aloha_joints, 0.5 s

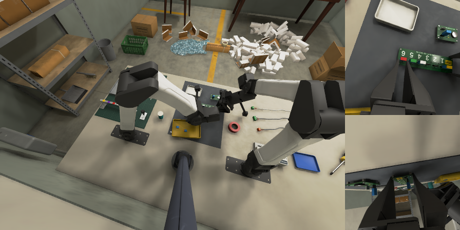R joints 16 11 122 35 47 -74, 348 -128 835, -5 70 -71, -100 -7 0, 39. L joints 70 18 119 30 127 -110, 317 -2 861, 63 4 -78, 7 -100 1, 15. Camera -97 19 1448, 47 14 -87, 28 -96 0
[1.214, 0.319, 2.070, 0.518, 2.215, -1.928, 0.20, 0.279, 0.197, 2.128, 0.618, 0.812, -1.285, 0.52]

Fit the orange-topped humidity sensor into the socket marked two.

[1.233, 0.198, 2.055, 0.580, 2.054, -1.521, 0.20, 0.279, 0.197, 2.128, 0.618, 0.812, -1.285, 0.38]
